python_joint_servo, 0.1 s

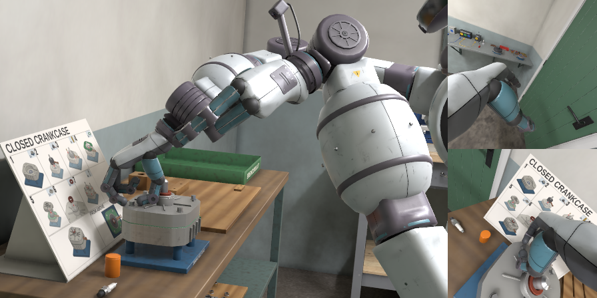R joints 125 18 -105 95 61 -64 74, 783 130 980, -1 -1 -100, 97 24 -1, 7, tips 24 38 133, 26 77 135, 9 54 93. L joints 36 56 33 139 25 -115 109, 532 588 1231, 79 4 -61, 8 -100 4, 68, tips 21 2 153, 21 -118 155, 9 -54 93. Torso joints 438. Base. Camera 272 1553 1380, 21 -96 -17, -97 -23 7
right.servo_j([2.183, 0.309, -1.824, 1.658, 1.057, -1.112, 1.289])
right.gripper.move(0.007)
right.move_thumb(0.024, 0.038, 0.133)
right.move_index(0.026, 0.077, 0.135)
right.move_middle(0.009, 0.054, 0.093)
left.servo_j([0.635, 0.980, 0.584, 2.420, 0.444, -2.008, 1.896])
left.gripper.move(0.068)
left.move_thumb(0.021, 0.002, 0.153)
left.move_index(0.021, -0.118, 0.155)
left.move_middle(0.009, -0.054, 0.093)
torso.move(0.438)
base.move(0.000, 0.000, 0.000)

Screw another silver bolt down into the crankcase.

right.servo_j([2.178, 0.320, -1.817, 1.657, 1.066, -1.085, 1.263])
right.gripper.move(0.001)
right.move_thumb(0.024, 0.042, 0.133)
right.move_index(0.027, 0.072, 0.135)
right.move_middle(0.009, 0.054, 0.092)
left.servo_j([0.634, 0.981, 0.584, 2.419, 0.444, -2.008, 1.896])
left.move_index(0.021, -0.118, 0.154)
